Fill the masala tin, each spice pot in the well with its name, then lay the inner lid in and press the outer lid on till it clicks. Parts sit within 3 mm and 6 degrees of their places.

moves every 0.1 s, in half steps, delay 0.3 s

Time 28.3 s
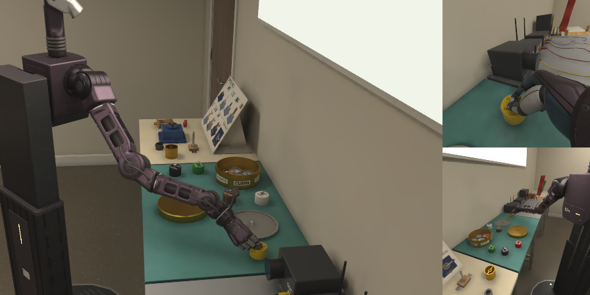C523 R536702550569569522531499405002t513528605i513549606m506537558r492534552l482533547e434659582

R495458544
R499480529
hold
hold
hold
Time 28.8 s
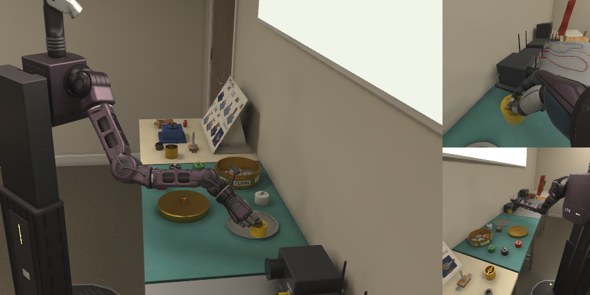C523 R536687557569569522531499405002t513528605i513549606m506537557r492535551l482534546e431661580

R496494523500494500500
R493490550500490500500
R492488579500482500500
R491486597500478500500
R490490610500474500500e486512508
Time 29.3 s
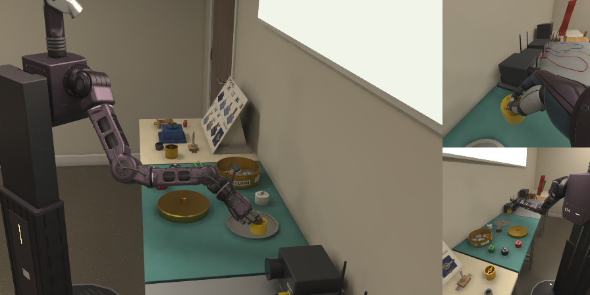C523 R535686560568569523533500405002t513528605i513549606m506537557r492535551l482534546e430662580

R488494617500472500500e489510510
R489498619500472500500e493510512
R489498619503472499500
R489498619503472499500
R488500621502470501500
